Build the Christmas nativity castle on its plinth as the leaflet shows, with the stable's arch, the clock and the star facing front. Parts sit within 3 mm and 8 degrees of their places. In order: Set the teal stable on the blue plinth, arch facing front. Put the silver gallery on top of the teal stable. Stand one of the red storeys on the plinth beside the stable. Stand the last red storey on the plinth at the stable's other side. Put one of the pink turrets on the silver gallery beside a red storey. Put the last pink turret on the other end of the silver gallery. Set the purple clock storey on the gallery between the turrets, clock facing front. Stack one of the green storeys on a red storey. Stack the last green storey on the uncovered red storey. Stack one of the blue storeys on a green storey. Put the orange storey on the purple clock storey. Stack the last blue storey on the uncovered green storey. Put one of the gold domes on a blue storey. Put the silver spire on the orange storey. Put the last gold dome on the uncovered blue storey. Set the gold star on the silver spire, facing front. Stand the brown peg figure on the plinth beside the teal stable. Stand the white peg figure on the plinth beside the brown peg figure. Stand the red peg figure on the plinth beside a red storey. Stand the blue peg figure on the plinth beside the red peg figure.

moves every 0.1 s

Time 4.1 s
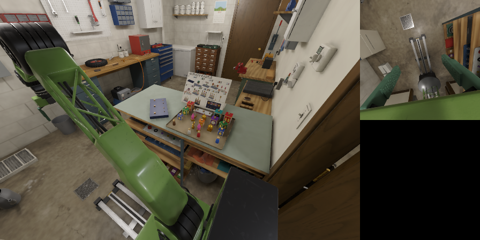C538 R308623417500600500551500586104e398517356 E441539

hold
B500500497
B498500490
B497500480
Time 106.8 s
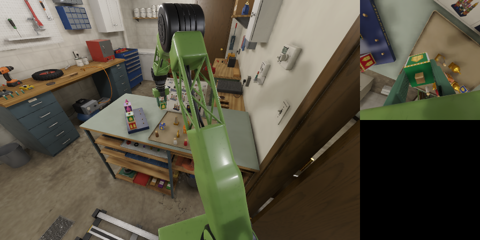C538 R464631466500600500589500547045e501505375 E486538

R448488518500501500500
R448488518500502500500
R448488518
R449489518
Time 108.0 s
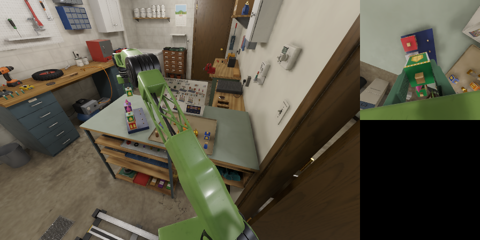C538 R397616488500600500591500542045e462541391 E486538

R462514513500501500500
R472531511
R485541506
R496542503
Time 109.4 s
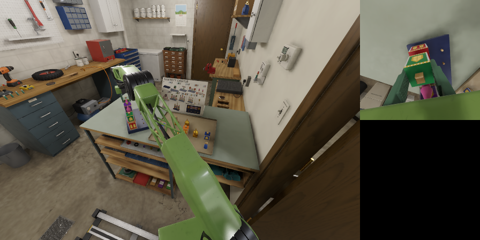C538 R387639492500600500592500540045e453560398 E486538

R501507500
R500508500
R500508500
hold
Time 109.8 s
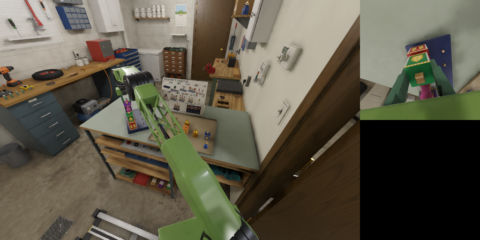C538 R388642492500600500592500540045e453561398 E486538

R500501500
hold
hold
R500500500500500500513
hold
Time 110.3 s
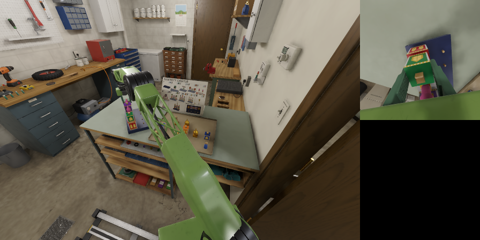C538 R388643492500600500592500540050e453561398 E486538

hold
hold
R500494500
R500484500
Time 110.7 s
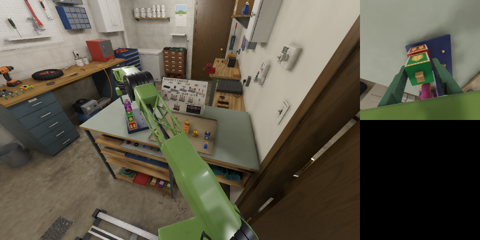C538 R388641492500600500592500540058e453561398 E486538

R500470499
R501457499
R509453496500501500496
R521457491500503500500
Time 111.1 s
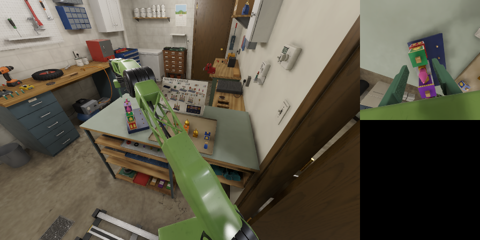C538 R390624491500600501592500539054e455556396 E486538

R532470485500504500500
R539488481500505500500
R544502479499506500500
R547508479499506500500
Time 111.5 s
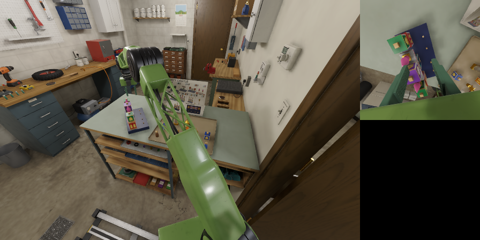C538 R408620483500600500595500531054e466535388 E486538

R548509478500506500500
R548509477500506500500
R549509478500506499500
R548509478500506499500
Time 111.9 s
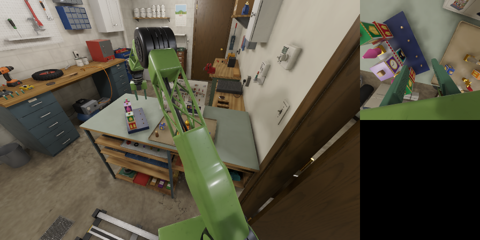C538 R429624473500600501598500522054e479519380 E486538

R548509477499506500500
R549509477499506500500
R549510478500506500500
R547510478500506500500
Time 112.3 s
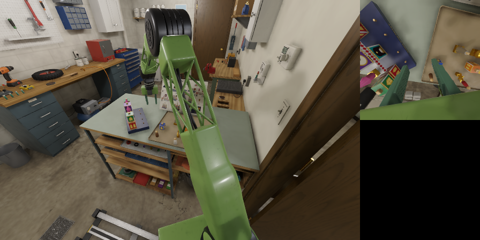C538 R447628465499600501599500514054e491508374 E486538

R548509478499506499500
R548510478499506499500
R548509478500506500500
R549509478500506500500
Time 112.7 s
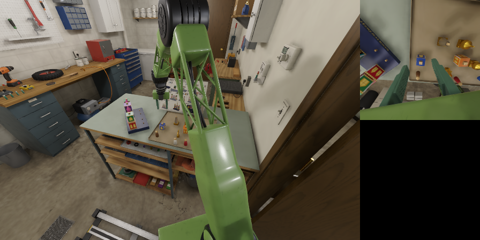C538 R471633454499600501600501504054e503500369 E486538

R549510478500506499500
R548510477500506499500
R547509477499506500500
R548509478499506500500
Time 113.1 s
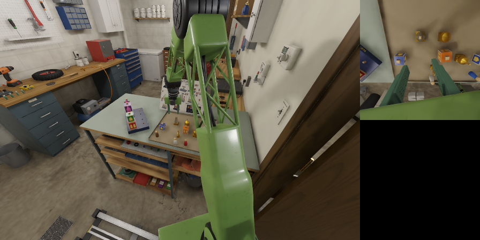C538 R492637444500600500600501495054e514494364 E486538

R549510478500506500500
R548510477500506499500
R548510478500506499500
R548510479500506500500
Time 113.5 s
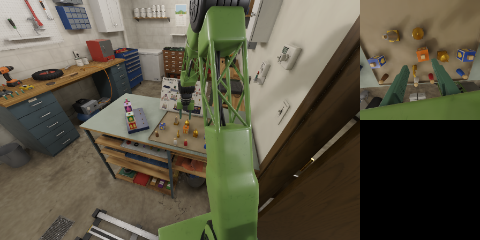C538 R513641435500600501599500486054e525490361 E486538

R549509477499506500500
R548510477499506499500
R548510478500506499500
R548509478500506500500
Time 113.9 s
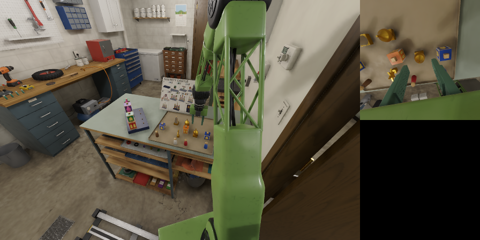C538 R534646425500600500597500477054e536488358 E486538

R547511478500506500500
R541514481500505499500
R531516486500504499500
R516518493
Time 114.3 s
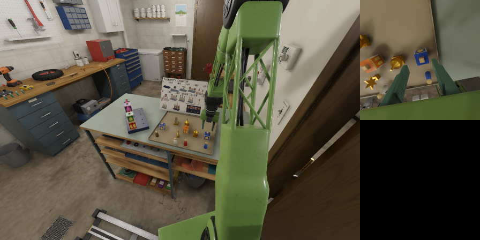C538 R550652418500600501595500470054e546488359 E486538

R505516497499501500500
R500509500
hold
hold
hold
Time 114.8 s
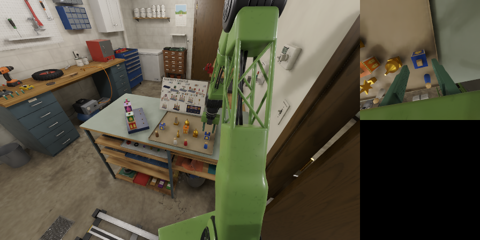C538 R550655418500600500595500470054e547491362 E486538

hold
R500508500
R500517500
R500522501
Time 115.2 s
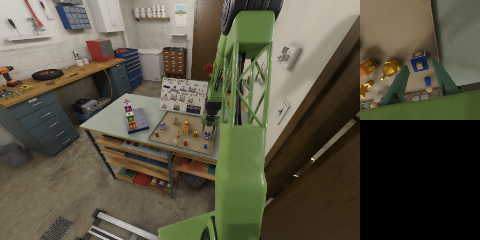C538 R550660418500600500595500470054e547493365 E486538

R499522500
R499520499
R500517499
R500509500
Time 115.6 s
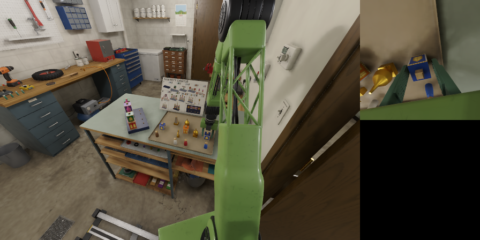C538 R550667418500600500595500470054e547498373 E486538

R500503501
hold
R500500500500500500460
R500500500500500500460
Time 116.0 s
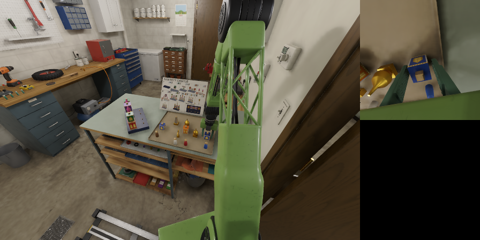C538 R550668418500600500595500470049e547498374 E486538

R500500500500500500460
R500500500500500500460
R500500500500500500490
R500500500500500500490
R500499500500500500490
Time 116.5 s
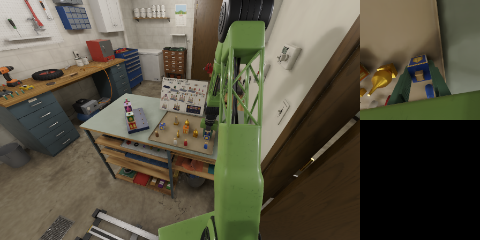C538 R550668418500600500595500470037e547498374 E486538

R500492500
R500484500
R500474500
R500469500
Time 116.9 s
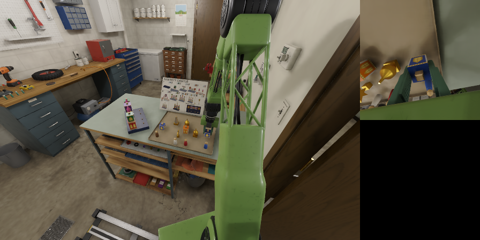C538 R550662418500600500595500470037e547494368 E486538

R500469499
R500475499
R500486500
hold
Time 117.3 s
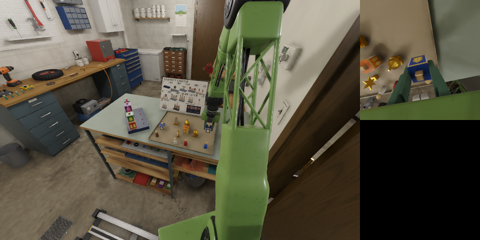C538 R550651418500600500595500470037e547488359 E486538

R500500501
hold
R500498500
R497491501500499500500
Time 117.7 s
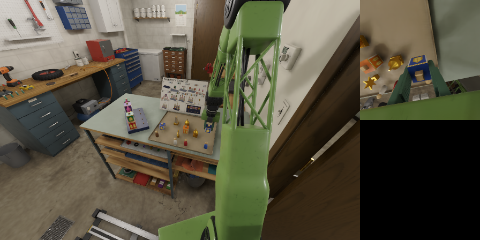C538 R550651418500600500595500470037e547488359 E486538

R490483504
R475482511500497500500
R462487518500495500500
R454490522500494500500
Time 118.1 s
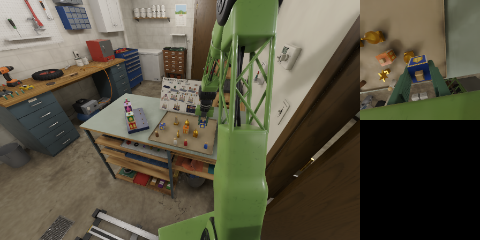C538 R540644422500600500597500474037e541486356 E486538

R452490522501494500500
R452491522500494500500
R452491522500494501500
R452491523500494501500
